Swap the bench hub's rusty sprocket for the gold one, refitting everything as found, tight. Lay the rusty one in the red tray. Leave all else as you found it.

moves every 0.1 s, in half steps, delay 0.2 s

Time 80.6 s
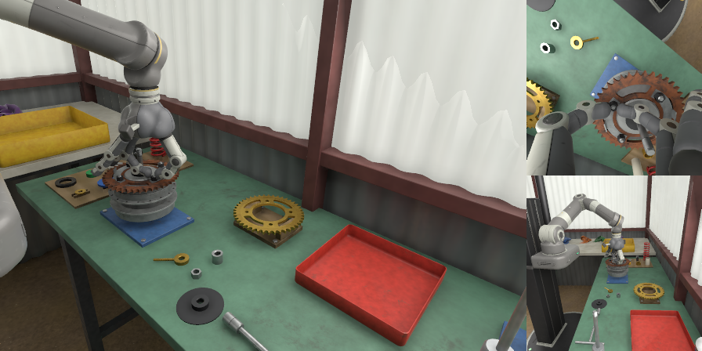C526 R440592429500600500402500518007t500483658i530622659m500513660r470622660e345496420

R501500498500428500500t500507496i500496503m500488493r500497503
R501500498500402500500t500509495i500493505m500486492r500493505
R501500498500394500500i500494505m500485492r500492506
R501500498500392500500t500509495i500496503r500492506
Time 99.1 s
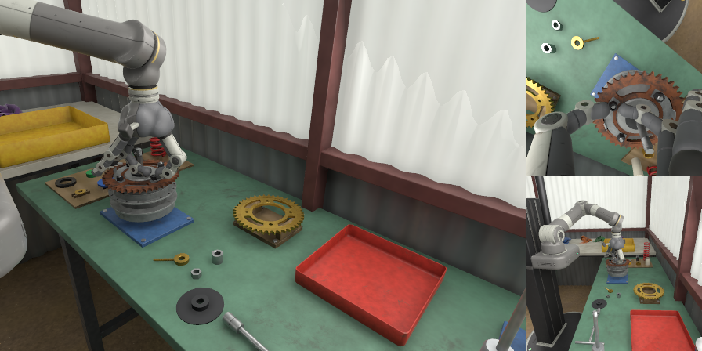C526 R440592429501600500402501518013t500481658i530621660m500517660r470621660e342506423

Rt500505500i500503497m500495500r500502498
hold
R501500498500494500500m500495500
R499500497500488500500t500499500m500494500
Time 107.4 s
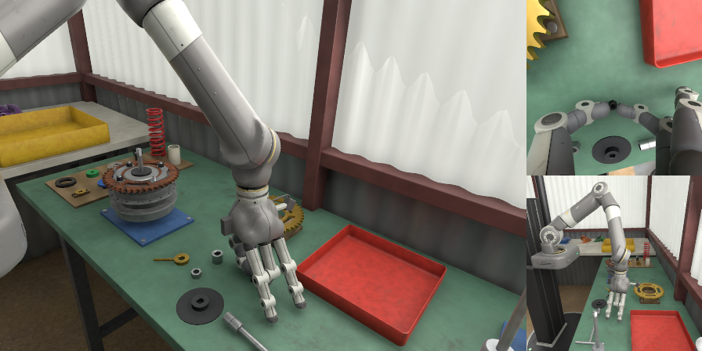C526 R501625385506599492556490418009t500481659i530608670m500514660r470603673e432485412

R500496500r500510492
R500476500i500505496
R497450501500498500500i500505496r500505496
R489426506500488500500
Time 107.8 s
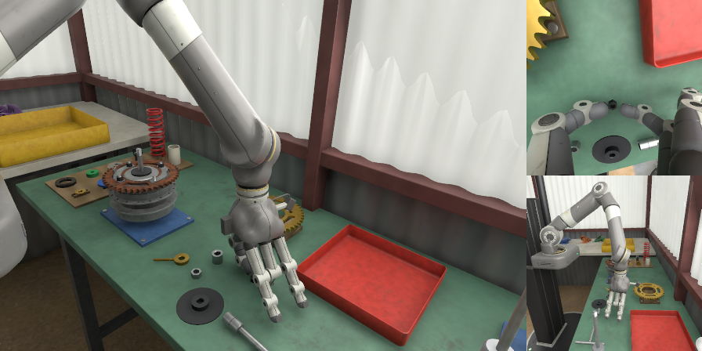C526 R501624385506599492556490418018t500478658i530614666m500519660r470614666e432485412

R479412515501476503500i500505496
R459418531501470503500i500505496r500505496
R441434545501470503500i500505496r500505496
R430448555501472503500i500505495r500505496e418454479
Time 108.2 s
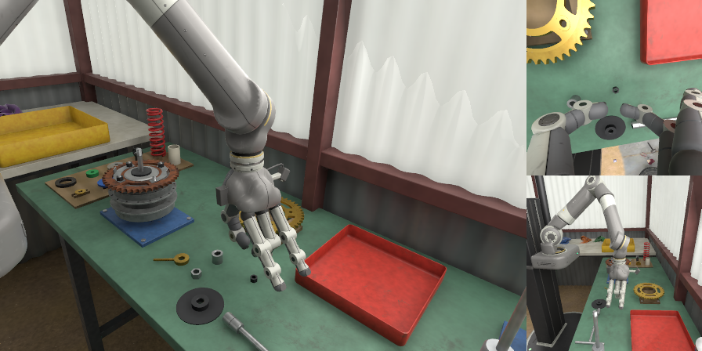C526 R499609387507600493563490423018t500478658i530617664m500519660r470618663e423474408

R424456558501474503500i500505496r500504496
R421458561500472504500r500503497
R422458559500472504500
R424458560498474504500i500504496
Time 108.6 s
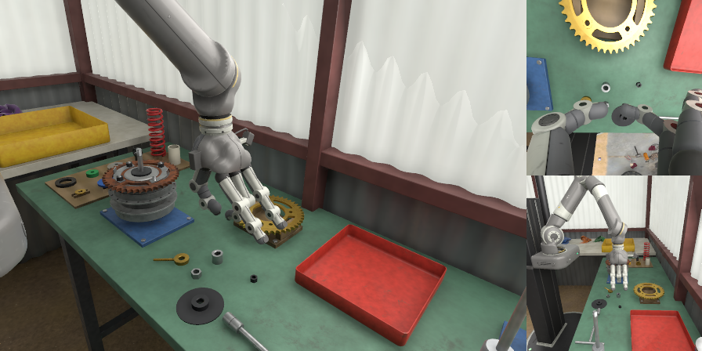C526 R482596400507600496580492441018t500478658i530621660m500519660r470623659e405463401

R426458560501474503500
R424458560501474503500
R424458558500474504500i500504496
R424458560500474504500
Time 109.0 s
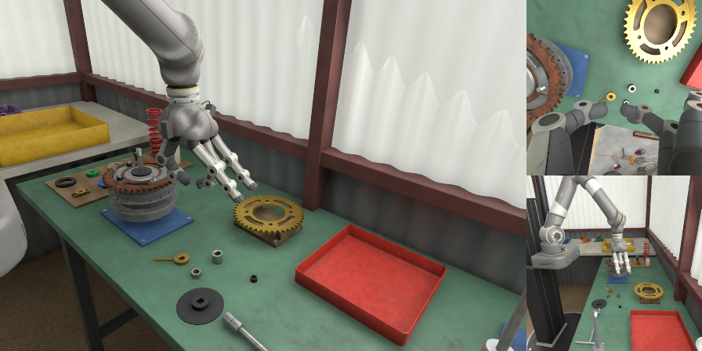C526 R465586413506600498591493459018t500478658i530622660m500519660r470624657e390455391

R424460560500474504500e469484455
R424460558500472504500e474488459
R424460560501472503500e482488460
R424462560501472503500
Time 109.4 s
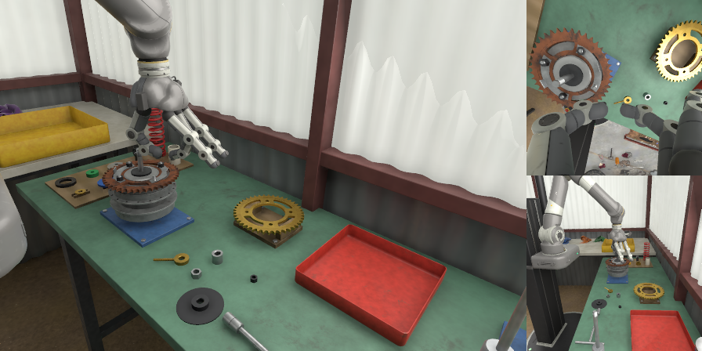C526 R447577426505600499597495478018t500478658i530622660m500519660r470624657e381450380

R422472559498470504500
R424498560498464506500
R427528557500458506500
R448562542500458504500
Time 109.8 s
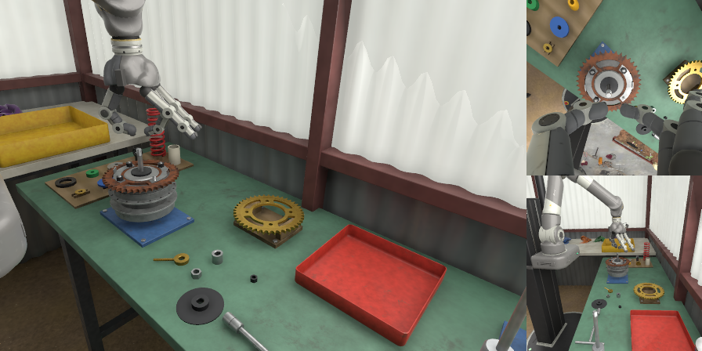C526 R430570439503600500600497501018t500478658i530622660m500519660r470624657e377448373

R471582523501464503500
R487578510501476503500
R497562501501488503500
R502544496
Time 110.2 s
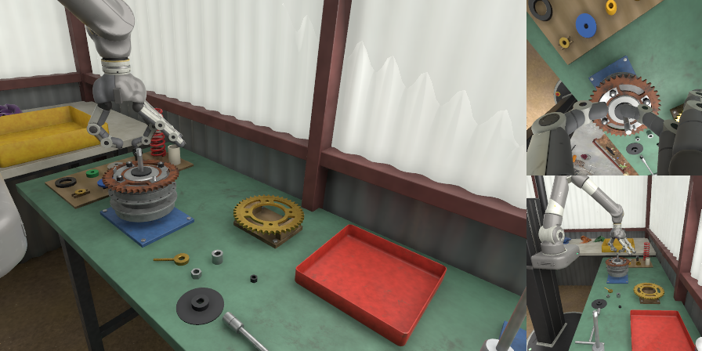C526 R420584447501600499595499530018t500478658i530622660m500519660r470624657e374452384

R503530497
R503516499502500501500
hold
hold
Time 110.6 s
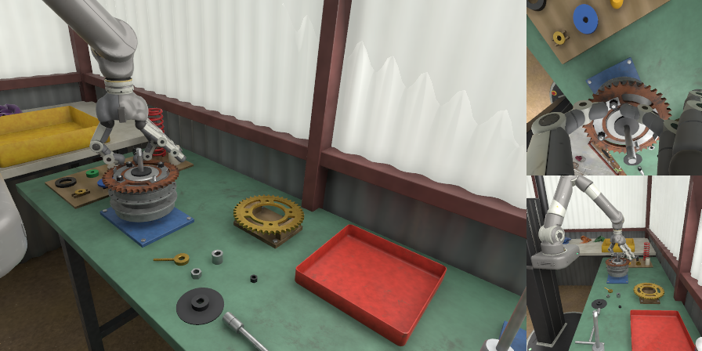C526 R420593447500600499594500534018t500478658i530622660m500519660r470624657e374456391

hold
Rt500505500i500503497m500495500
R501498503
Rm500495500
R500500500t500504500m500495500e493502501
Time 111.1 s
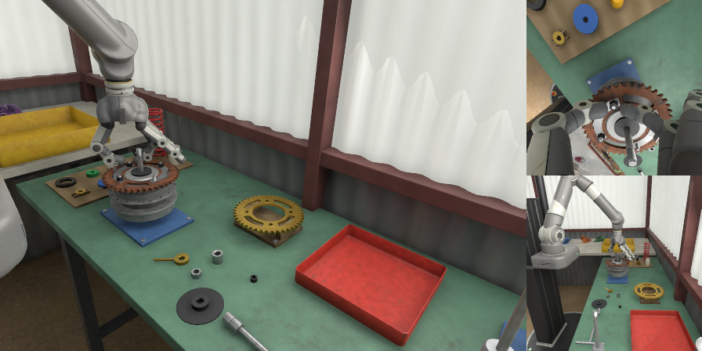C526 R420593447500600500594500534018t500478658i530622660m500519660r470624657e374456392

Rt500499500m500495500
Rm500495500
Rt500501499i500503497m500497498
Rt500503498i500501499m500496497r500496504
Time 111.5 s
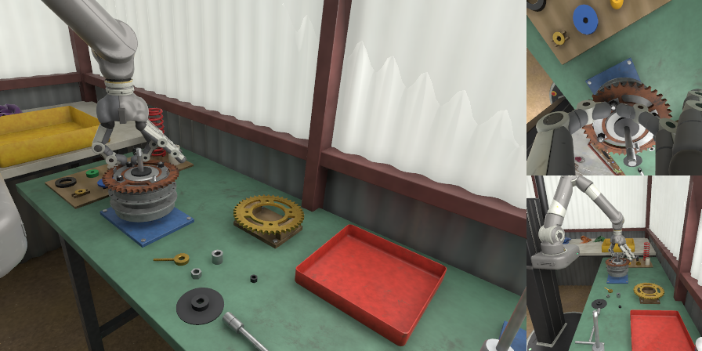C526 R420593448500600500594500534007t500483658i530621660m500513661r470624657e373457392

R498500499500492500500t500504498i500499500m500495497r500493506
R498500499500454500500t500504498i500499500m500494497
R497500501500414500500t500505498i500499500m500493496
R497500501500398500500i500501499m500492496r500495504
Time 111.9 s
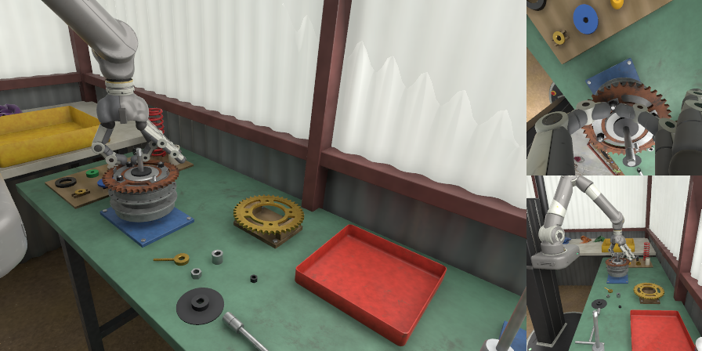C526 R420593448500600500593500536007t500482658i530619662m500512660r470622660e374456392

R497500501500394500500i500502499m500491496r500494504e531490489
R497500501500394500500t500506497i500502498m500490495r500494504
R498500499500394500500i500501499r500495503
R498500499499394502500t500507497i500499501m500489494r500493504
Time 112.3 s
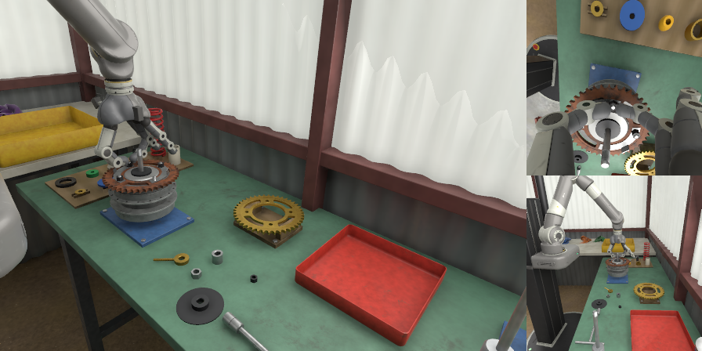C526 R420593448500600500546500589006t500483658i530613667m500512660r470615665e381454389

R498500499499402502500i500494504m500488493r500493504
R498500499500440500500t500507496i500495504m500487493r500493504
Rt500508496r500494503
Rt500508495i500497502m500486492r500495503
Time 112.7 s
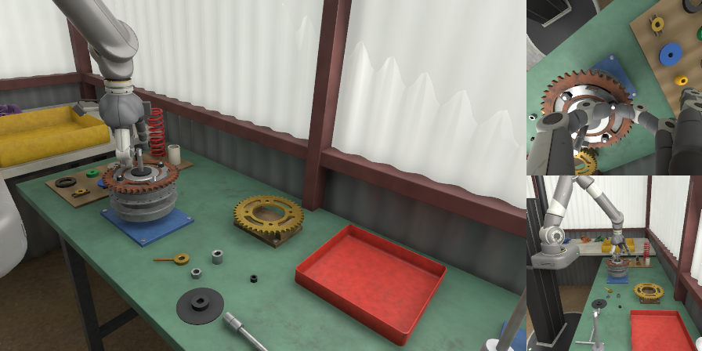C526 R419592448500600500468500595006t500483658i530613667m500512660r470607670e388453387

Rt500509495i500499500m500485491r500495503
Rt500507496m500488493r500497502
Rt500502499i500502499m500496498r500501500
Rt500499500i500500501m500501500r500503498
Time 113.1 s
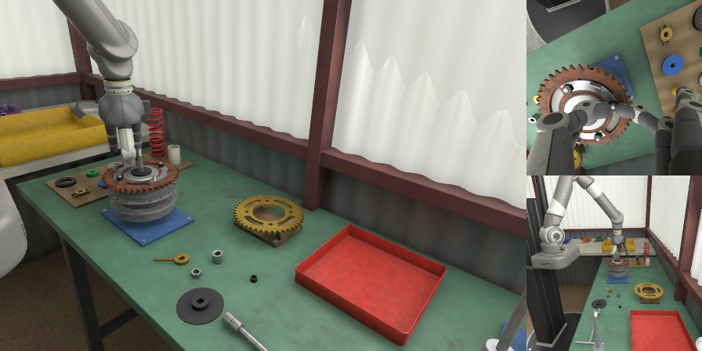C526 R419592448500600500460500591006t500483658i530608670m500512661r470601673e388452386

R500502500500508500500t500498500i500500501m500502500e492502503
R500502500500522500500t500496500i500500501m500504500e490502504
R500500500500558500500t500498500
R503500499500592500500i500503498m500503500r500504498
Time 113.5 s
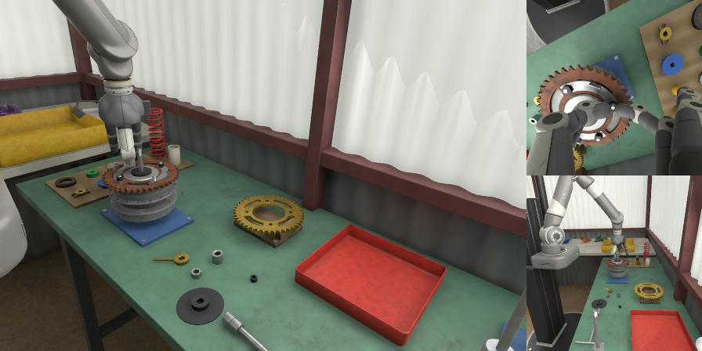C526 R419592448500600500461500592007t500482658i530609669m500512660r470601673e388453387

R502500501502604501500i500510492r500512493e470506509
R502500501502608501500t500501500r500517489
R501498498500608500500i500506495r500516489
R501500498498608499500r500510492
